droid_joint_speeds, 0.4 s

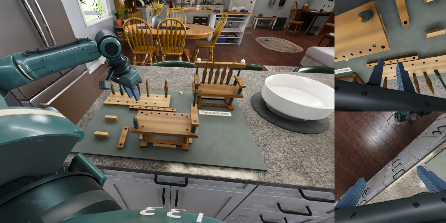R joints 155 63 -117 103 -55 115 -139, 337 -333 407, 0 0 -100, 0 100 0, 110. L joints 88 91 -79 116 88 -84 27, 395 426 182, 25 0 -97, -1 100 -1, 27. Torso joints 484. Base. Head 36 41. Camera 98 49 501, 61 44 -65, 59 -81 0

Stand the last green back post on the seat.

[0.00, 0.00, 0.00, 0.00, 0.00, 0.00, 0.00, 0.00, -0.06, -0.11, -0.02, -0.31, -0.03, 0.09, -0.20, 0.76, 0.000, 0.000, 0.000, 0.000, 0.00, 0.00]
